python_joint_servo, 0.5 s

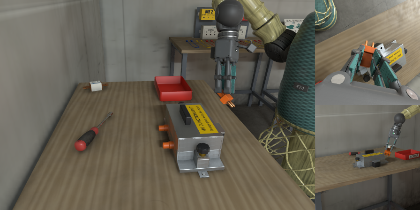R joints 143 30 49 121 -54 -43 128, 619 6 141, 17 32 -93, 85 43 30, 27. Torso joints 494. Base. Camera 1116 522 409, -40 -80 -44, -90 44 2
arm.servo_j([2.498, 0.516, 0.851, 2.110, -0.949, -0.745, 2.226])
arm.gripper.move(0.027)
torso.move(0.494)
base.move(0.000, 0.000, 0.000)

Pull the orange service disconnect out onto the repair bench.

arm.servo_j([2.297, 0.869, 0.871, 2.216, -0.717, -0.521, 2.290])
arm.gripper.move(0.016)
